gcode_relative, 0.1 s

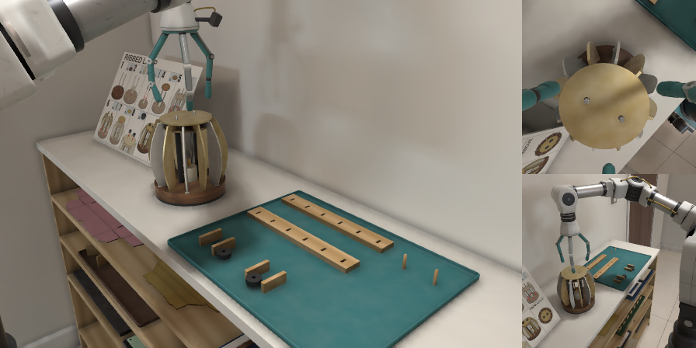R 514 147 233, 0 0 -100, -98 -18 0, 115, tips 0 -65 200, 55 32 199, -55 32 199. Base. Camera 59 -778 478, 54 75 -39, 81 -58 -1

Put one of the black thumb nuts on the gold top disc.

G91 G1 X-6.2 Y-21.0 Z-6.1 A0.0 B0.0 C0.7 S95.6
M100 (thumb) 0.0 4.7 0.0
M100 (index) -3.8 -2.3 0.0
M100 (middle) 3.8 -2.1 0.0
